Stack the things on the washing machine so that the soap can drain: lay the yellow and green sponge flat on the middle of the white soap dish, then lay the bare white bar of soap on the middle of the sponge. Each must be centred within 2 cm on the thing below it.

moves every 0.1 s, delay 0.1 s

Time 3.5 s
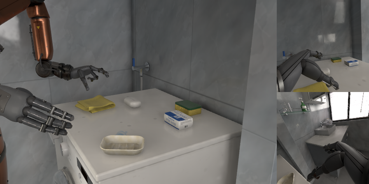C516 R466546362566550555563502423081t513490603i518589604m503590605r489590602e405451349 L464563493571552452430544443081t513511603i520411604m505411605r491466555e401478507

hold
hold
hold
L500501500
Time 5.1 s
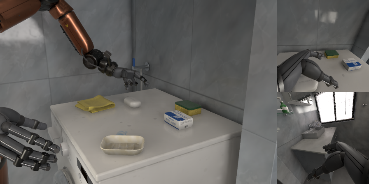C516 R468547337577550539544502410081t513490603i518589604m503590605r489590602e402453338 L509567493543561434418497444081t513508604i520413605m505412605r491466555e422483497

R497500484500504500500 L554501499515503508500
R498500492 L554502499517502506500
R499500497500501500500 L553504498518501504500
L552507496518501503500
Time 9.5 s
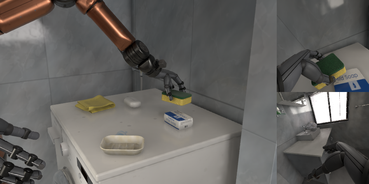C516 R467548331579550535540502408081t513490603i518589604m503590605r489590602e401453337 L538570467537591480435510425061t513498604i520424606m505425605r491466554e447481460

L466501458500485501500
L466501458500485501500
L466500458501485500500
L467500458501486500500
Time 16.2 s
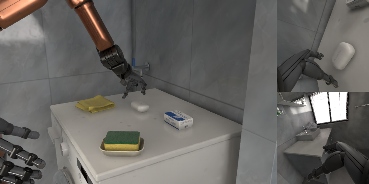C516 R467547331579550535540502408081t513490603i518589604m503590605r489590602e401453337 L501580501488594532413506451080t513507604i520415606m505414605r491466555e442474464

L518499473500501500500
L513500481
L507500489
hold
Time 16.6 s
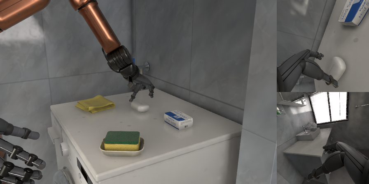C516 R467548331579550535540502408081t513490603i518589604m503590605r489590602e401453337 L509580490488594532413505452080t513507604i520415606m505414605r491466555e445476458

hold
hold
L499505502
L497511504500499500500
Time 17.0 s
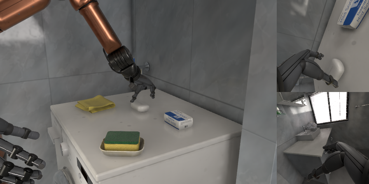C516 R467547331579550535540502408081t513490603i518589604m503590605r489590602e401453337 L509580489488594532413505452080t513507604i520415606m505414605r491466555e445476458

L496516506
L496517506500499500500
L496516505500499500500
L497512503
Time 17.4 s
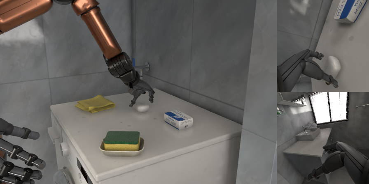C516 R467548331579550535540502408081t513490603i518589604m503590605r489590602e401453337 L507586491488594532413505451080t513507604i520415606m505414605r491466555e447480459

L499506502
L500502501500499499500
hold
L499500500500500500500
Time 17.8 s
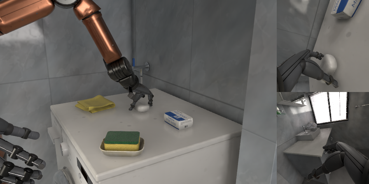C516 R467548331579550535540502408081t513490603i518589604m503590605r489590602e401453337 L507589492488594531414506450080t513507604i520415606m505414605r491466555e448482460

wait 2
L500499500t500490500i500510500m500511500
Lm500512500
Lt500490500i500509499m500511500
Lt500491499i500508499m500512500
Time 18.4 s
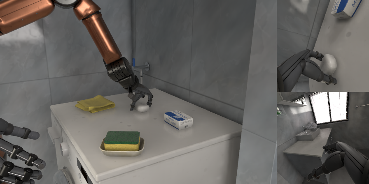C516 R467548331579550535540502408081t513490603i518589604m503590605r489590602e401453337 L507589492488594531414506450064t513499605i520423606m505422605r491466555e448482460

Lt499489500i500511500m500512500
Lt500498500i500512500m500502500
Lt500496500i500501500m500502499
Lt501486499i500502499m500505498r500500498
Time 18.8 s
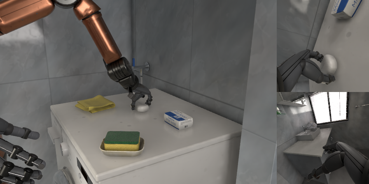C516 R467548331579550535540502408081t513490603i518589604m503590605r489590602e401453337 L507589492488594531414506450052t513496605i520432606m505430606r491466555e448482460

Lt502476498i499505499m500509498
Lt501475497i499509499m500510498r500500497
L500494500i499511499m500512498
L500483500500501500500r500500498
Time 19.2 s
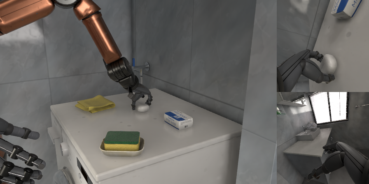C516 R467548331579550535540502408081t513490603i518589604m503590605r489590602e401453337 L507589492488594531414506450050t513493605i520431605m505430605r491466553e448482460

L499474500500505500500m500513498r500500498
L498469499500512500500r500500498
L498469495500517500500
L497471491500519500500m499512497r500499498
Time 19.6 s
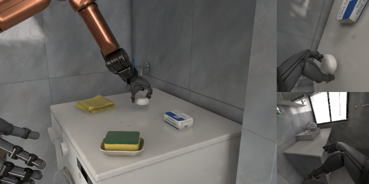C516 R467548331579550535540502408081t513490603i518589604m503590605r489590602e401453337 L507580492491594533410506457049t513493605i520431605m506430605r491466551e444475461

L496477484500519500500
L495484478500519501500
L494491473499519501500r500499498
L493496472499519500500
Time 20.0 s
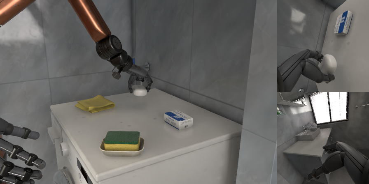C516 R467548331579550535540502408081t513490603i518589604m503590605r489590602e401453337 L506570486500594534401506485049t513493605i520431605m505431605r491465549e435465464

L493499471500519500500
L493500471500519500500
L494500471499519500500
L493500471499519500500
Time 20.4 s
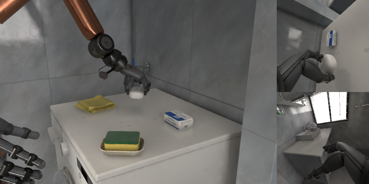C516 R467548331579550535540502408081t513490603i518589604m503590605r489590602e401453337 L503569473510594533401506514049t513493605i520431605m505431605r491464547e431463468

L493500471500519500500
L494500471500519500500
L494500471500519500500
L494500471499519500500
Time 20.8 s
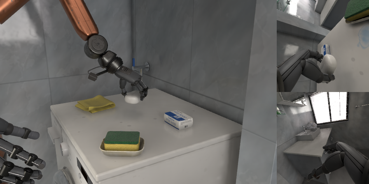C516 R467548331579550535540502408081t513490603i518589604m503590605r489590602e401453337 L501569459520594528411506545049t513493605i520431605m505431605r491464547e428464473

L493500471499520501500
L493500472500519501500
L494499472500519500500
L494500471499519500500
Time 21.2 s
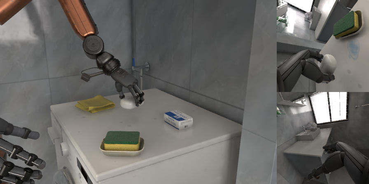C516 R467547331579550535540502408081t513490603i518589604m503590605r489590602e401453337 L498569448526594522425506566049t513493605i520431605m505431605r491464547e428465476

L494500472499519500500
L494500472500519500500
L494500471500520500500
L494500470500520500500
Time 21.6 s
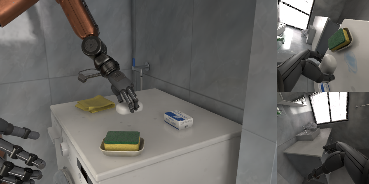C516 R467548331579550535540502408081t513490603i518589604m503590605r489590602e401453337 L496569435531594513447506584049t513493605i520431605m505431605r491464547e428469480

L494500471499519500500
L494501471499519500500
L494503472500519500500
L495505473500519500500e512521502
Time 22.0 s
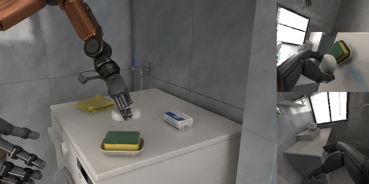C516 R467548331579550535540502408081t513490603i518589604m503590605r489590602e401453337 L494569422534594503474506596049t513493605i520431605m505431605r491464547e431477485

L495505475500517500500t499477496m500511498r500499500e512520500
L496504480499512500500e510516499
L497503487499508500500e507511499
Le504505498
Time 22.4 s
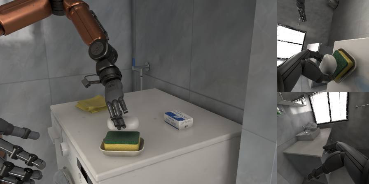C516 R467547331579550535540502408081t513490603i518589604m503590605r489590602e401453337 L492572411534594494499507600049t512493604i520431605m505430605r491463547e437486485

hold
hold
L499505500500500500500
L499511499500501500500
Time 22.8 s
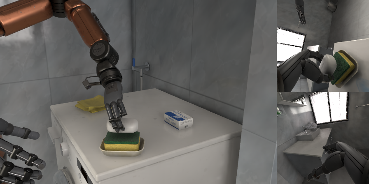C516 R467548331579550535540502408081t513490603i518589604m503590605r489590602e401453337 L492572410533594494501507600049t512492604i520431605m505430605r491463547e437486485

L499513499
L499510499500501500500t502477497
L499506499
hold
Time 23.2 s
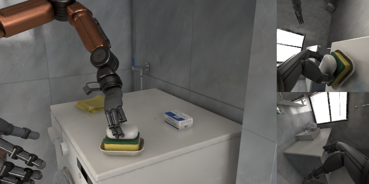C516 R467548331579550535540502408081t513490603i518589604m503590605r489590602e401453337 L492577410533594493502507600049t512493604i520431605m505430605r491463547e439490485

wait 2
Lt501488499i500505500m500506499
Lt499500500i500501500m500501500
Lt500502500i500498500m500498500
Lt500503500i500496500m500496500
Lt500508500i500489500m500490500r500501502
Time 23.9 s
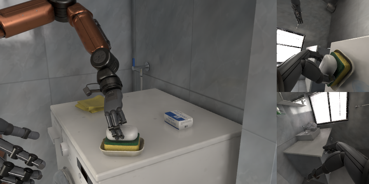C516 R467548331579550535540502408081t513490603i518589604m503590605r489590602e401453337 L492577409533594493502507600054t513496604i520430605m505429606r491463547e439490485

Lt500513499i500486499m500486499r500501504
Lt500509500i500490500m500490500r500501504
Lt500503500r500501505
Lr500501504
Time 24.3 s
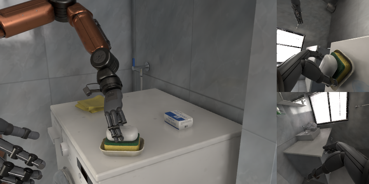C516 R467548331579550535540502408081t513490603i518589604m503590605r489590602e401453337 L492577409533594493502507600079t513507604i520416605m505416605r491465551e439490485

Lr500501503
L500496500r500501502
L500489500m500501500
L499479501
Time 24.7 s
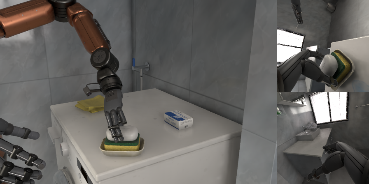C516 R467548331579550535540502408081t513490603i518589604m503590605r489590602e401453337 L492577410533594493502507600078t513506604i520416605m505415606r491466555e439490485

L496471501
L490466502
L481463504
L475465506
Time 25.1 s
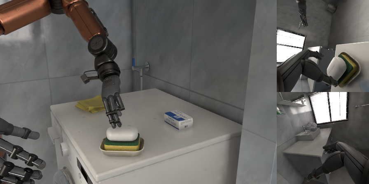C516 R467548331579550535540502408081t513490603i518589604m503590605r489590602e401453337 L489565410533594493502507600077t513506604i520416605m505416606r491466555e434482485

L471470508
L473476507
L478483505
L487490503
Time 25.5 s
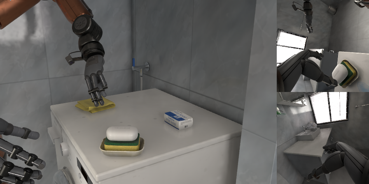C516 R467547331579550535540502408081t513490603i518589604m503590605r489590602e401453337 L478552413534594493502506600077t513506604i520416605m505416606r491466555e421470488

L495496501
L499499500
hold
hold
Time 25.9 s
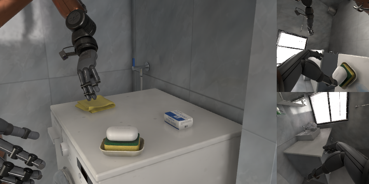C516 R467548331579550535540502408081t513490603i518589604m503590605r489590602e401453337 L474550414533594493502506600077t513506604i520416605m505416606r491466555e418468489

hold
hold
hold
hold
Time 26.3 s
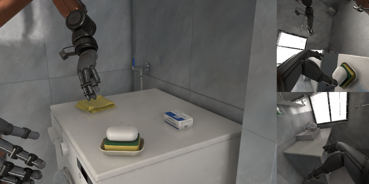C516 R467548331579550535540502408081t513490603i518589604m503590605r489590602e401453337 L475550414533594493502506600077t513506604i520416605m505416606r491466555e418468489

hold
hold
hold
hold
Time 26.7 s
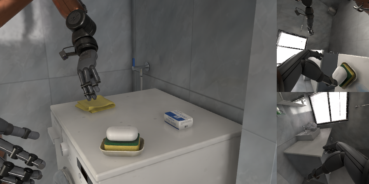C516 R467548331579550535540502408081t513490603i518589604m503590605r489590602e401453337 L475550414533594493502506600077t513506604i520416605m505416606r491466555e418468489

done
